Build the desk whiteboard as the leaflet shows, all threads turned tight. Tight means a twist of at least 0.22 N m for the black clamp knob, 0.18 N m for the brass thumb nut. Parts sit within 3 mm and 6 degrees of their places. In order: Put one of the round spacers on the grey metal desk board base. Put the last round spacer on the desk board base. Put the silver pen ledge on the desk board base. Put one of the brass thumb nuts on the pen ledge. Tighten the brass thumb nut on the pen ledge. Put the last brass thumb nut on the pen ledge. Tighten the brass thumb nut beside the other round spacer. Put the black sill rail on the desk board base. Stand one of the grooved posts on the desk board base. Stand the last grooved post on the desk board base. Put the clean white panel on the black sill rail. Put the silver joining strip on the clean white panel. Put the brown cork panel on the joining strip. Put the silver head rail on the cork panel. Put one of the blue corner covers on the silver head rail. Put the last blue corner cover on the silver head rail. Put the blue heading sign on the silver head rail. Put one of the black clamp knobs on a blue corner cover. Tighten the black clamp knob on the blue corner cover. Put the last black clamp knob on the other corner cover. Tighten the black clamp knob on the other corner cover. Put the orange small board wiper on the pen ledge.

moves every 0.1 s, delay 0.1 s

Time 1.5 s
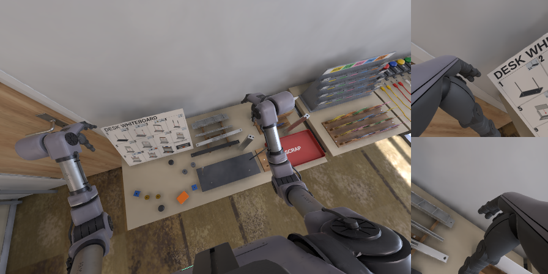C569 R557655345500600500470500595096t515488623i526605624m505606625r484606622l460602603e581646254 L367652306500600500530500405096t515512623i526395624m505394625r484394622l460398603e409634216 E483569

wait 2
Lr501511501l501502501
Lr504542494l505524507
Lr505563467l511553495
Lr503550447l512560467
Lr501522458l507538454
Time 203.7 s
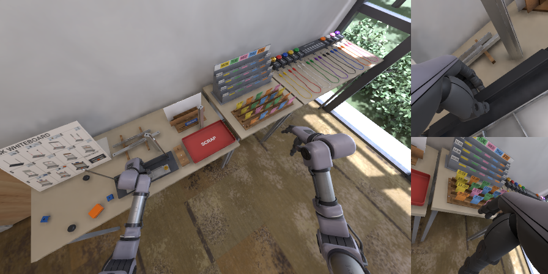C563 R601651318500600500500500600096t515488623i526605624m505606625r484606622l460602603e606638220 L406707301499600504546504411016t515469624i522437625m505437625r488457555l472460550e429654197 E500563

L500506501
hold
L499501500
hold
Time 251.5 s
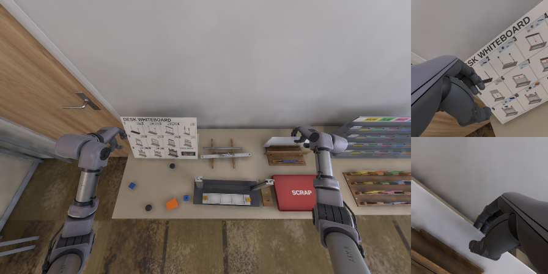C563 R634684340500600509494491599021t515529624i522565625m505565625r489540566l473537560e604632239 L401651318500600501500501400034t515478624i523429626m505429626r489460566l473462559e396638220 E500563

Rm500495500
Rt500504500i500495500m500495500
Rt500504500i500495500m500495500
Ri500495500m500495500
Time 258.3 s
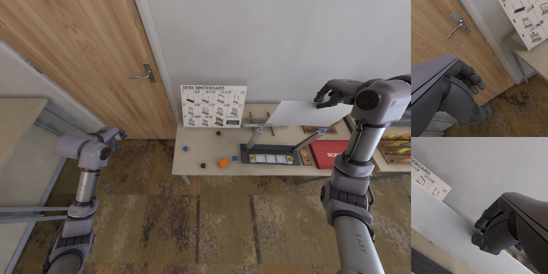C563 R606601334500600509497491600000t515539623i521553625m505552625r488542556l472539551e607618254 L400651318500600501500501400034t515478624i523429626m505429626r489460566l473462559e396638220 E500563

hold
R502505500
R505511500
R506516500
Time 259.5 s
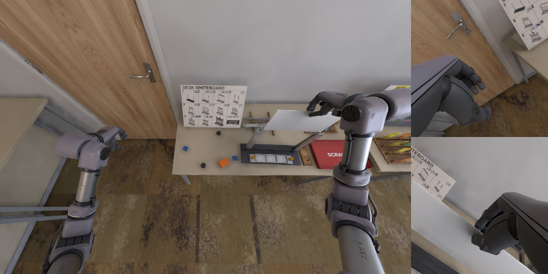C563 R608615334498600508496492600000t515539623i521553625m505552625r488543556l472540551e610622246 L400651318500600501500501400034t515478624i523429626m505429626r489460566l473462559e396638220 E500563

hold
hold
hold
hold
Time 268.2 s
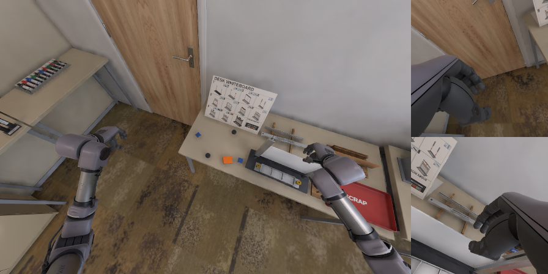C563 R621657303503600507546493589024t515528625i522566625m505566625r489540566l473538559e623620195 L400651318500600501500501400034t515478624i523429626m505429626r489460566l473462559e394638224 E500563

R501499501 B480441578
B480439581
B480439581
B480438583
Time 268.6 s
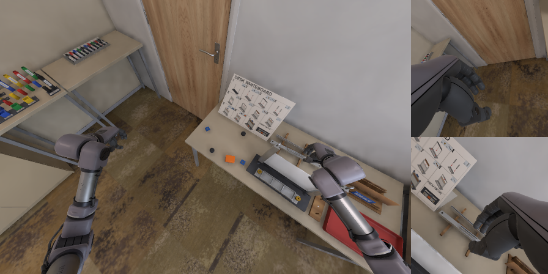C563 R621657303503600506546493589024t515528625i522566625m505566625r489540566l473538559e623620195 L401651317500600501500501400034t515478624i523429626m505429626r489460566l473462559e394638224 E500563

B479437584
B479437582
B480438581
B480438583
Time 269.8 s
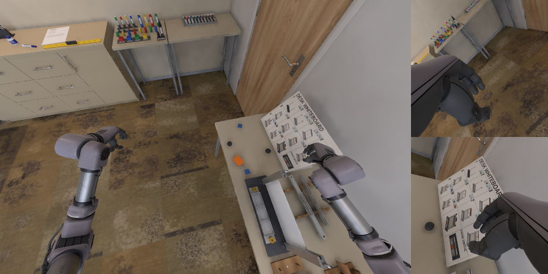C563 R621657303503600507546493589024t515528625i522566625m505566625r489540566l473538559e624620195 L401651318500600501500501400034t515478624i523429626m505429626r489460566l473462559e394638223 E500563

B487464547
B489469542
B490473537
B491477530
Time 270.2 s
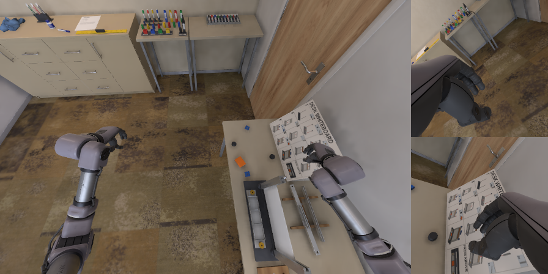C563 R621657303503600507546493589024t515528625i522566625m505566625r489540566l473538559e625620196 L401651318500600501500501400034t515478624i523429626m505429626r489460566l473462559e395638222 E500563

B493482524
B495487518
B497492511
hold
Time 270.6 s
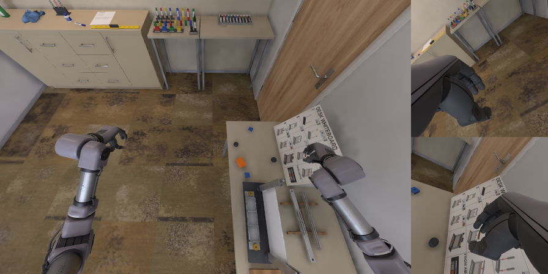C563 R621657303503600507546493589024t515528625i522566625m505567625r489540566l473538559e626620197 L401651318500600501500501400034t515478624i523429626m505429626r489460566l473462559e396638220 E500563

hold
hold
hold
hold
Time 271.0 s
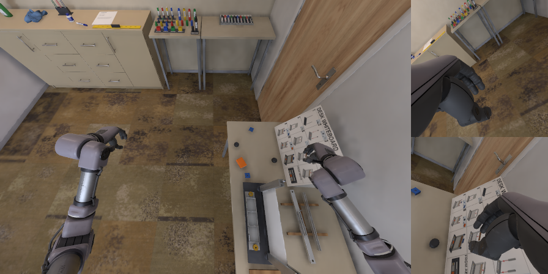C563 R621657303503600507546493589024t515528625i522566625m505566625r489540566l473538559e627620197 L400651318500600501500501400034t515478624i523429626m505429626r489460566l473462559e396638220 E500563

R502504493500503500500
R504510485500507500500
R508517473500512500500
R510523464500516500500
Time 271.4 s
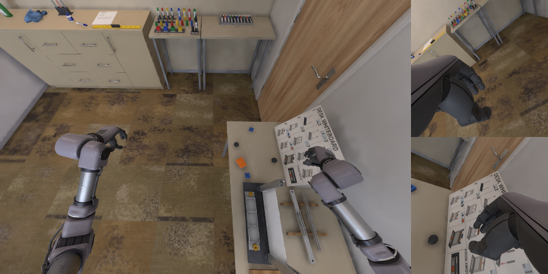C563 R623662296503600506555493583024t515528625i522566625m505567625r489540566l473538559e629615192 L400651318500600501500501400034t515478624i523429626m505429626r489460566l473462559e396638220 E500563

R511525461500518500500
R512525461500518500500
R512526461499518500500
R513526460499519500500
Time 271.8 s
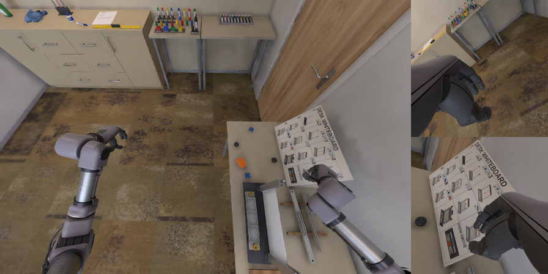C563 R627671281505600506573492568024t515528625i522566625m505567625r489540566l473538559e631609185 L400651318500600501500501400034t515478624i523429626m505429626r489460566l473462559e396638220 E500563

R512527459500519500500
R513526461500518500500
R514526461499519500500
R513527461499519500500
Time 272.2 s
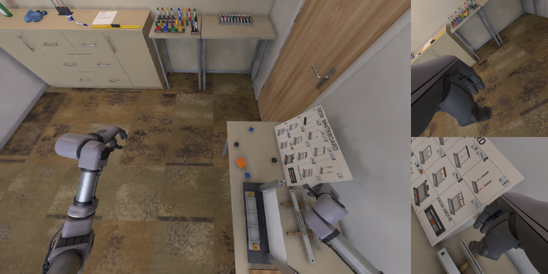C563 R633683263506600504589493544024t515528625i522566625m505567625r489540566l473538559e627611175 L401651318500600501500501400034t515478624i523429626m505429626r489460566l473462559e396638220 E500563

R513526461499518500500
R513526461499518500500
R514526463500518499500
R513525464500518499500
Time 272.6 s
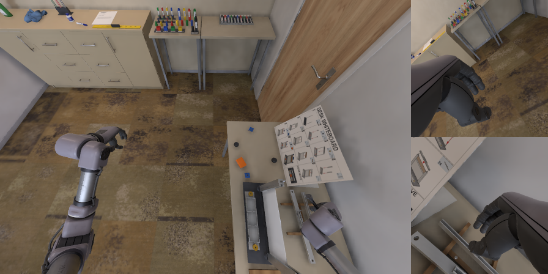C563 R639695246507600501598493518024t515528625i522566625m505567625r489540566l473538559e620615166 L401651318500600501500501400034t515478624i523429626m505429626r489460566l473462559e396638220 E500563

R510520471499514500500
R507512482499509500500
R504505492
R501502498
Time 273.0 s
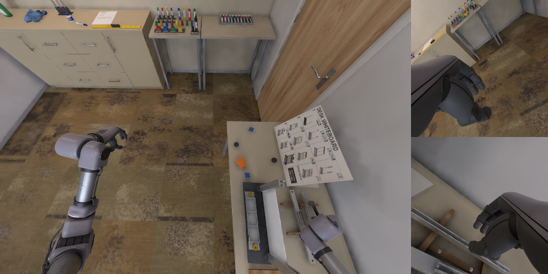C563 R643702235507600500600493499024t515528625i522566625m505567625r489540566l473538559e616618162 L401651318500600501500501400034t515478624i523429626m505429626r489460566l473462559e396638220 E500563

R500500500500500500500
hold
hold
R499508500
R499516500
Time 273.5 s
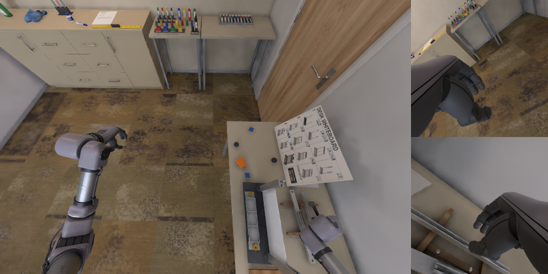C563 R643702235507600500600493499024t515528625i522566625m505567625r489540566l473538559e616618162 L401651318500600501500501400034t515478624i523429626m505429626r489460566l473462559e396638220 E500563

R499521499
R500523499
R501520500
R500514500
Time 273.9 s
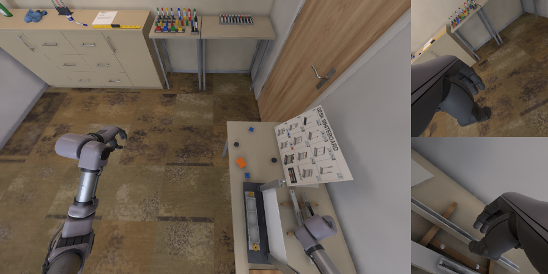C563 R643711234507600499600493499024t515528625i522566625m505567625r489540566l473538559e608626162 L401651318500600501500501400034t515478624i523429626m505429626r489460566l473462559e396638220 E500563

R500507500
hold
hold
Rt500503500i500498500m500498500
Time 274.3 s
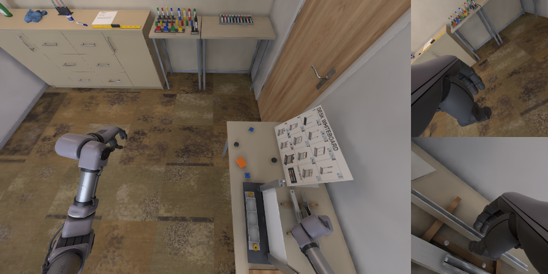C563 R643715235507600500600493499024t515528625i522566625m505567625r489540566l473538559e604629163 L401651318500600501500501400034t515478624i523429626m505429626r489460566l473462559e396638220 E500563

Rt500506500i500495500m500495500
Ri500495500
Rt500505500i499494500m500495500
Rt500505500i499494500m500495500
Rt500505500i499494500m500495500
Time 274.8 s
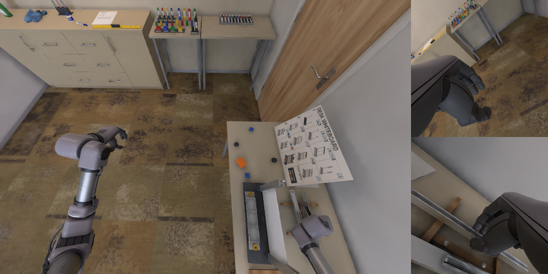C563 R643715235507600500600493499013t515533625i522561626m505561625r489540566l473538559e604629163 L401651318500600501500501400034t515478624i523429626m505429626r489460566l473462559e396638220 E500563

Rt500501500i500499500m500495500
Rt501506498i500496499m500498499
Rt502518493i499491496m500494496r500500498l500500498
Rt503527488i499486494m500489494r500500497
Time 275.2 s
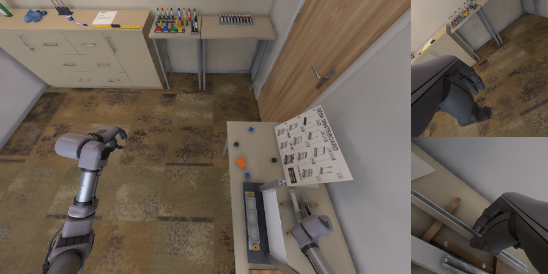C563 R643715235507600500600493499009t515534625i521558626m505558626r489540566l473538559e604629163 L401651318500600501500501400034t515478624i523429626m505429626r489460566l473462559e396638220 E500563

R500499500t503528487i499485493m500488493r500500497l500500497
R500496500m500487494r500500497
R500493500i499484494r500500497l500500498
R500487500t504526488r500500497l500500498
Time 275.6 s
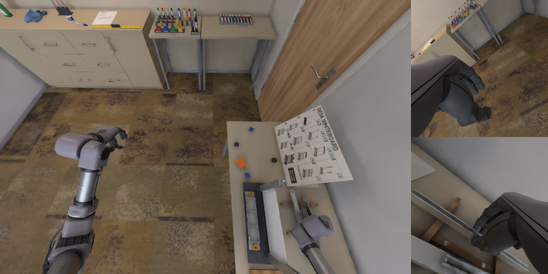C563 R643714234507600500600493499005t515537624i521558625m505558625r489540563l473538556e605629163 L400651318500600501500501400034t515478624i523429626m505429626r489460566l473462559e396638220 E500563

R500482500r500500497l500500498
R501483500
R501487500r500501497l500501498
R500494500
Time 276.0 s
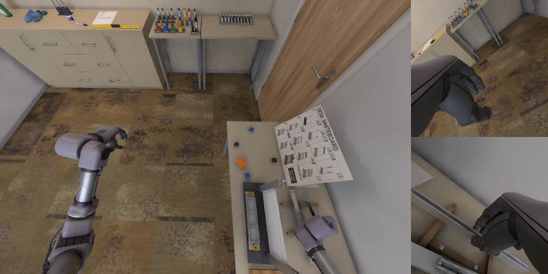C563 R643707234507600500600493499005t515537624i521558626m505558625r489540559l473538554e610623162 L401651318500600501500501400034t515478624i523429626m505429626r489460566l473462559e396638220 E500563

hold
Rr500501499l500501499
R500500500
R499498501500499500500
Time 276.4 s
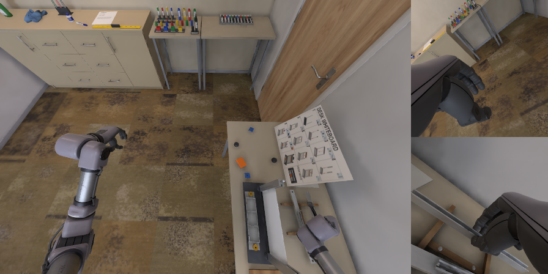C563 R643706234507600500600493499005t515537624i521558626m505558625r488541557l473539552e612622162 L400651318500600501500501400034t515478624i523429626m505429626r489460566l473462559e396638220 E500563

R495494504500495500500r500502499l500501499
R491488507500491500500
R485480514500486500500
R482473520500483500500
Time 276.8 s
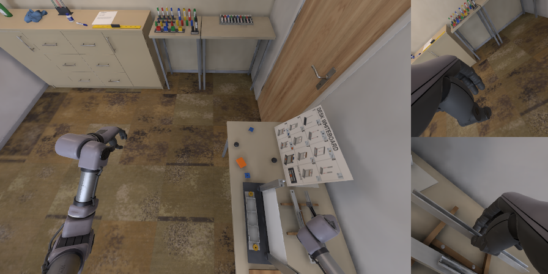C563 R641703236507600500600493506005t515537624i521558626m505558625r488543556l472540551e613620161 L400651318500600501500501400034t515478624i523429626m505429626r489460566l473462559e396638220 E500563

R481468528500485500500
R482466533500488500500
R483464537500491501500
R485464538500493501500
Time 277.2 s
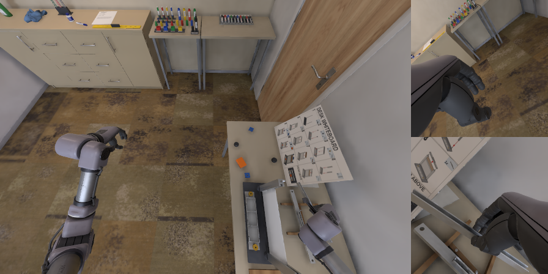C563 R633690248508600502596492528005t515537624i521557626m505558625r488543555l472540551e620614164 L401651318500600501500501400034t515478624i523429626m505429626r489460566l473462559e396638220 E500563

R486464538500493500500
R486463538500492500500
R488463537500491500500
R489462537500490500500
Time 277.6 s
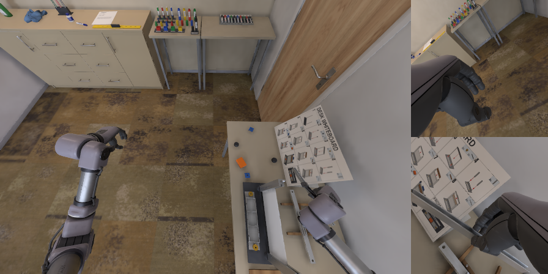C563 R626673264507600502592493539005t515537624i521557626m505558625r488543555l472540551e624616175 L400651318500600501500501400034t515478624i523429626m505429626r489460566l473462559e396638220 E500563

R490461537500489500500
R490461536501488500500
R491461535501487500500
R491461535500487500500
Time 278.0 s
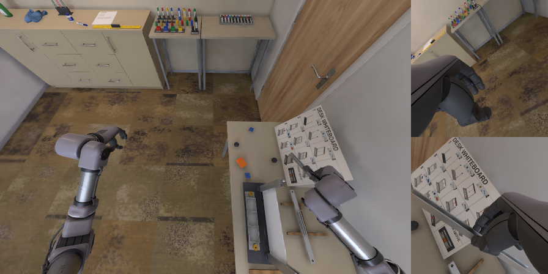C563 R621656281506600504584493554005t515537624i521557626m505558625r488543555l472540551e628616188 L400651318500600501500501400034t515478624i523429626m505429626r489460566l473462559e396638220 E500563

R488463536500489500500
R484466537500491500500
R478473533501496500500
R475479528
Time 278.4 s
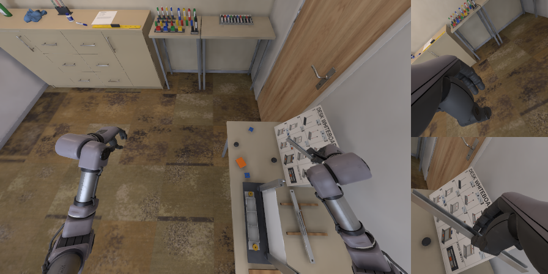C563 R616640297505600504573493567005t515537624i521557626m505558625r488543555l472540551e616632207 L401651318499600501500501400034t515478624i523429626m505429626r489460566l473462559e396638220 E500563

R470485526500503500500
R464489526499508500500
R464493524499509499500
R474498520500506499500
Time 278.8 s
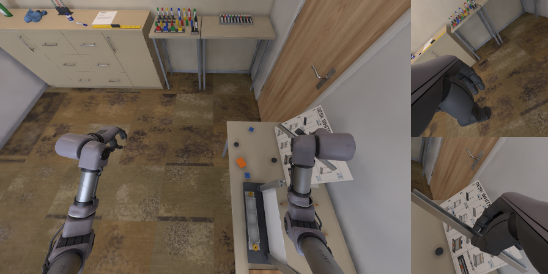C563 R603632308505600505576493564005t515537624i521558626m505558625r488543555l472540551e580646236 L401651318499600501500501400034t515478624i523429626m505429626r489460566l473462559e396638220 E500563

R490504513500503499500
R505508507
R510508504500499500500
R507505501
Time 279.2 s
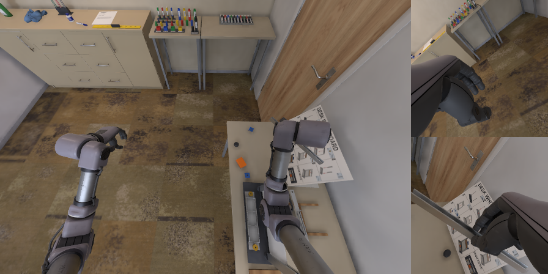C563 R597633315506600504580493560005t515537624i521558626m505558625r488543555l472540551e566645243 L401651318500600501500501400034t515478624i523429626m505429626r489460566l473462559e396638220 E500563

hold
hold
hold
R500500500 B500501499
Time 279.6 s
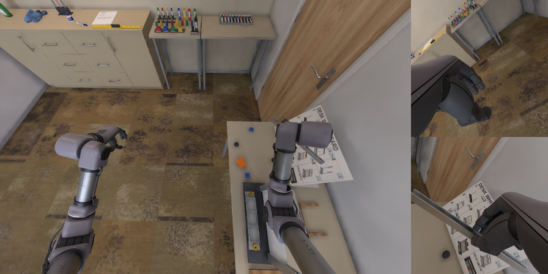C563 R599634315506600504579493561005t515537624i521558626m505558625r488543555l472540551e568645242 L400651318500600501500501400034t515478624i523429626m505429626r489460566l473462559e396638220 E500563

B501504493
B503509484
B504515475
B505520466
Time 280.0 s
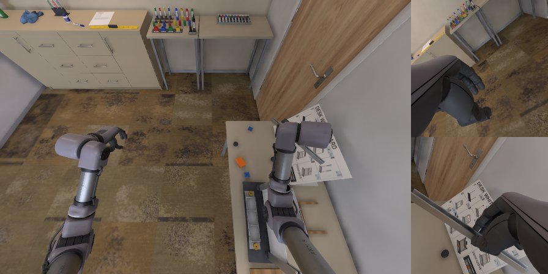C563 R599634315506600504579493561005t515537624i521558626m505558625r488543555l472540551e568645242 L401651317500600501500501400034t515478624i523429626m505429626r489460566l473462559e396638220 E500563

B507525458
Rt504526489i499483493m500487493 B509530450
B510533443
B511536437
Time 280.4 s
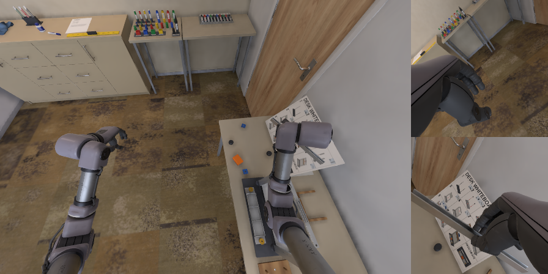C563 R599634315505600504579493561005t515537624i521557626m505557625r488543555l472540551e568645241 L401651318500600501500501400034t515478624i523429626m505429626r489460566l473462559e395638223 E500563

B512539432
B513542428
B513544425
B514546421
